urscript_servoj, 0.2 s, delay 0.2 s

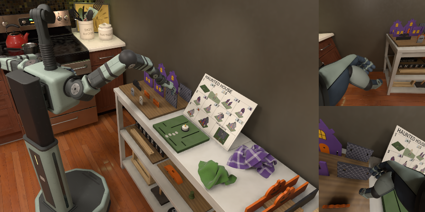R joints 146 40 8 98 34 2 15, 570 -418 144, 25 25 -93, 60 -79 -5, 51, tips 12 8 104, 17 71 106, 3 71 106, -10 71 102. L joints 105 103 65 116 34 -19 -56, 405 331 79, 0 -70 -72, -100 0 0, 33, tips 13 -16 104, 18 -62 105, 3 -63 105, -10 -63 102. Torso joints 727. Base. Camera -637 -1173 943, 70 47 -54, 57 -82 3
servoj([2.5550, 0.6998, 0.1462, 1.7062, 0.5865, 0.0395, 0.2654]) # right
rq_move(94) # right
set_thumb([0.012, 0.008, 0.104]) # right
set_index([0.017, 0.071, 0.106]) # right
set_middle([0.003, 0.071, 0.106]) # right
set_ring([-0.010, 0.071, 0.102]) # right
servoj([1.8388, 1.7953, 1.1390, 2.0233, 0.5877, -0.3327, -0.9694]) # left
rq_move(149) # left
set_thumb([0.013, -0.016, 0.104]) # left
set_index([0.018, -0.062, 0.105]) # left
set_middle([0.003, -0.063, 0.105]) # left
set_ring([-0.010, -0.063, 0.102]) # left
set_torso([0.727])
set_base([0.000, 0.000, 0.0000])

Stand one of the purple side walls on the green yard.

servoj([2.4223, 0.6044, 0.3158, 1.6183, 0.4518, 0.0122, 0.3005]) # right
rq_move(93) # right
set_index([0.018, 0.071, 0.106]) # right
set_middle([0.003, 0.072, 0.106]) # right
servoj([1.8391, 1.7962, 1.1394, 2.0241, 0.5880, -0.3328, -0.9695]) # left
rq_move(148) # left
set_middle([0.003, -0.062, 0.105]) # left
